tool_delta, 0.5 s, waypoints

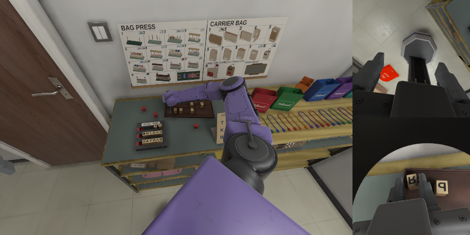R -54 644 704, -14 65 75, 98 0 19, 27. L -394 285 57, 0 100 0, 69 0 72, 94. Head -46 51. Camera 691, 0 78 63, 100 0 0

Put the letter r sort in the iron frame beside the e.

R499501506501500499473 L500500501
